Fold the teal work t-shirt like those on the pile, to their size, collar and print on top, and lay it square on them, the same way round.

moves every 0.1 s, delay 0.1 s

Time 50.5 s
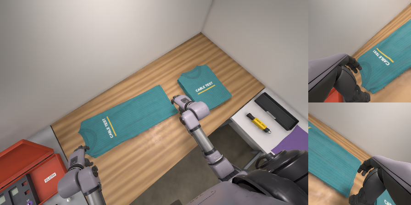C569 R537695320500600500451500587065t515506624i524587625m505587625r486587622l464587609e579648224 L411695250500600500549500413065t515493624i524413625m505413625r486413622l463411609e471647164

R485506513499498501500 L498503514501502499500
R479507519499498502500 L497504521501502499500
R478508520499498502500 L497506522501502499500
R475510523499497502500 L497507525501502498500
R472510525499497502500 L496507528501502498500
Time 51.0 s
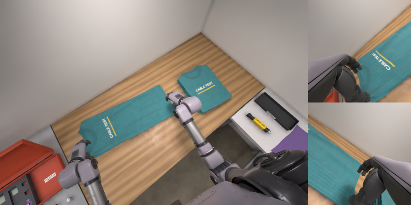C569 R528698328498600498448500586065t515506624i524587625m505587625r486587622l464587609e571649232 L410697259502600501546500411065t515493624i524413625m505413625r486413622l463411609e469649171

R469511527498497503500 L496508531501503498500
R468512526498496503500 L496508531501503498500
R465514518499494502500 L496509532501503498500
R461515508499491502500 L496509533501503498500
R459516499499488503500 L499511529502502498500
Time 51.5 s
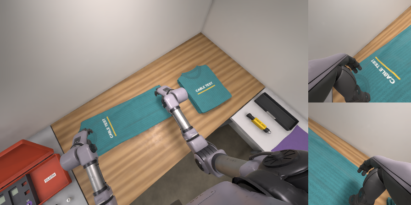C569 R510705340494600495440501580065t515506624i524587625m505587625r486587622l464587609e557649248 L409702276506600502541500409065t515493624i524413625m505413625r486413622l463411609e465650187

R459515495499487503500 L505514524502501498500
R460516492499487502500 L514518516502500498500
R461515493499487502500 L520520510502498498500
R463515493498488503500 L522521506502497498500
R466514494499489503500 L521520506503497498500
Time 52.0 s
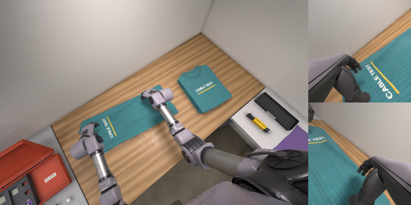C569 R488714337491599490423499564065t515506624i524587625m505587625r486587622l464587609e543646256 L415711286510599505542501409065t515493624i524413625m505413625r486413622l463411609e466649198

R468512494499489502500 L519518505503497498500
R470511495499490502500 L518516504502498498500
R476509496499492501500 L515513504501498498500
R479508496499494501500 L513512504501498498500
R488504498500496501500 L506507502
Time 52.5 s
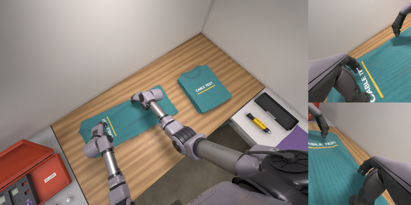C569 R472720334490599487413498549065t515506624i524587625m505587625r486587622l464587609e533640266 L424720289513599510546502411065t515493624i524413625m505413625r486413622l463411609e472649200

hold
hold
hold
hold
B500497504
B501491510
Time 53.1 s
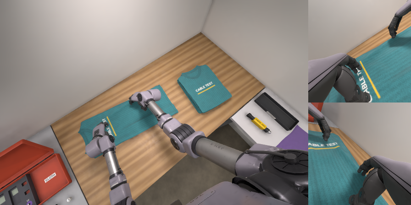C569 R470721334490599486412497547065t515506624i524587625m505587625r486587622l464587609e531638268 L425721289514599510546503411065t515493624i524413625m505413625r486413622l463411609e473648200

R501500500 B501484516
B502477523
B502471530
B503465536
B504460541
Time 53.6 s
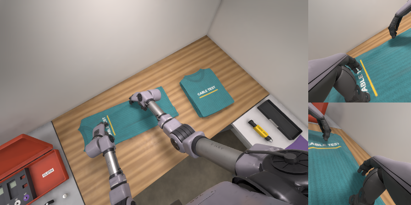C569 R470723331490599486411497545065t515506624i524587625m505587625r486587622l464587609e532640266 L426723286514599510547503412065t515493624i524413625m505413625r486413622l463411609e475650198

B505454548
B506450552
B507445557
L501500501 B508440563
B508438565
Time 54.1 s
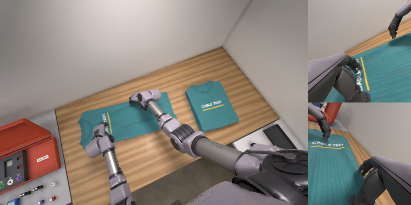C569 R472725331491599486410497543065t515506624i524587625m505587625r486587622l464587609e536642268 L429725284513599511550503414065t515493624i524413625m505413625r486413622l463411609e481652198

B508434569
B509431572
B509430573
B510428575
B510427576
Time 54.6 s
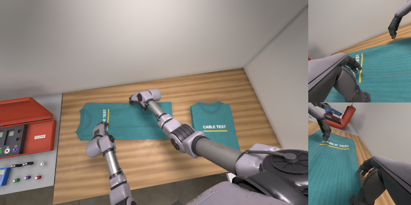C568 R468723334491599486410498544065t515506624i524587625m505587625r486587622l464587609e531640270 L425722288514598511549503413065t515493624i524413625m505413625r486413622l463411609e475650201

B510427577
B510427577
B509430573
B509431572
B509433569
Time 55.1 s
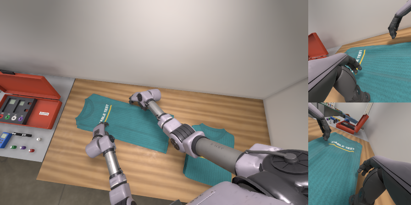C568 R470723331490599486410498544065t515506624i524587625m505587625r486587622l464587609e532640267 L426723285514598511549503413065t515493624i524413625m505413625r486413622l463411609e476651198

B508435568
B507439563
B507442561
B507446556
B506452550
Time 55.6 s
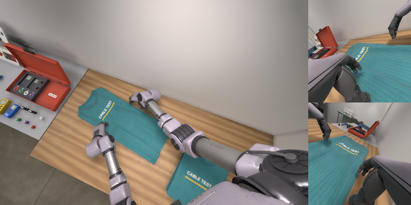C569 R470724332490599486411498545065t515506624i524587625m505587625r486587622l464587609e532641267 L426724287514598510548503412065t515493624i524413625m505413625r486413622l463411609e475651199

B505456546
B504462540
B503469533
B502475527
B501480521
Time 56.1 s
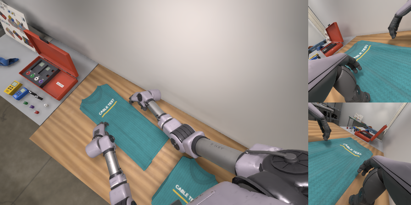C569 R469724333491599486410498544065t515506624i524587625m505587625r486587622l464587609e531641269 L425724287514598511549503413065t515493624i524413625m505413625r486413622l463411609e476651199

B501486513
B500493507
hold
hold
hold
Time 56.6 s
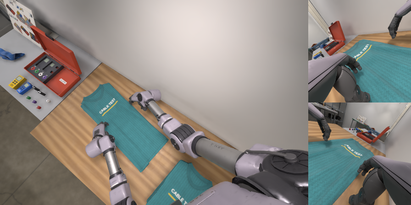C569 R468724332490599486411497546065t515506624i524587625m505587625r486587622l464587609e529641266 L423724287514599510547503412065t515493624i524413625m505413625r486413622l463411609e472651198

hold
hold
hold
R500503500 L500503500
R500508500e500508500 L500508500e500508500
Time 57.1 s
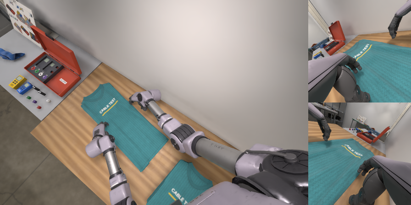C569 R468724330490599486411497546065t515506624i524587625m505587625r486587622l464587609e529641264 L424724286514599510547503412065t515493624i524413625m505413625r486413622l463411609e472651197

R500513500e500515499 L500513500e501515500
R500512500e500516498 L500513499e501515499
R500506500 L500506500
hold
hold
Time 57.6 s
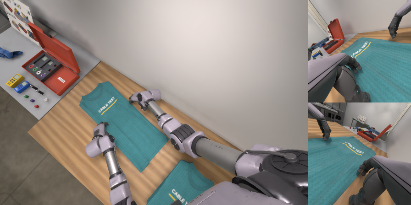C568 R470725332490599486412497547065t515506624i524587625m505587625r486587622l464587609e531643266 L425725287514599510546503411065t515493624i524413625m505413625r486413622l463411609e473653198

hold
hold
R497501499 L500501500
R494501497500499500500 L499502500
R491502495 L499503499500499500500
R490502494500499500500 L499504499
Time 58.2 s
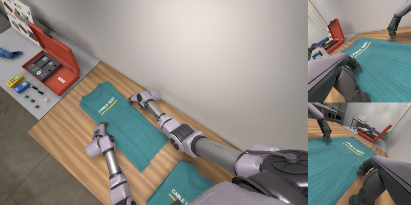C569 R469725330490599486412497547065t515506624i524587625m505587625r486587622l464587609e529641264 L425725286514599510546503411065t515493624i524413625m505413625r486413622l463411609e472652197

R489502494500499500500 L499505498500499500500
R489503494500498500500 L498504499500499500500
R490504493 L499504499500499500500
R492505493 L499504499500499500500
R493505494 L499504498500499500500
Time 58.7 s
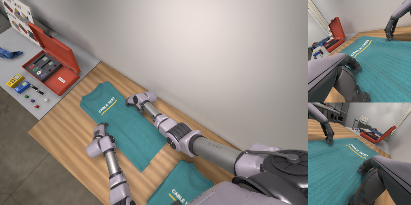C569 R463727327490599486410498544065t515506624i524587625m505587625r486587622l464587609e526639265 L424727286514599510548503412065t515493624i524413625m505413625r486413622l463411609e471652197

R495505495 L499503499500499500500
hold
R500501499
hold
hold
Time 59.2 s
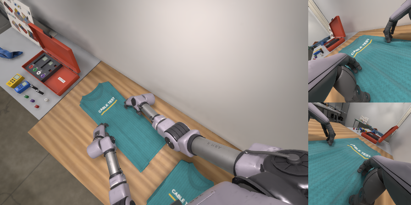C569 R461728325490599486411497545065t515506624i524587625m505587625r486587622l464587609e524638265 L424728285514598511549503413065t515493624i524413625m505413625r486413622l463411609e471652197

R500501500 L500501500
R500502500 L500502500
R500503500 L500503501
R500503499 L500503501
R499503499 L501503500
R499503500 L501503500
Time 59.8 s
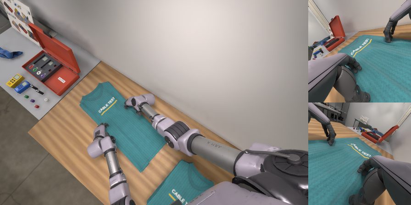C569 R461730325490599486411497545065t515506624i524587625m505587625r486587622l464587609e524638266 L424730286514599511549503413065t515493624i524413625m505413625r486413622l463411609e470652198

R499503500 L501504500
L501504500
R501502499
R501503499 Lm500499500r500499500
Rm500502500
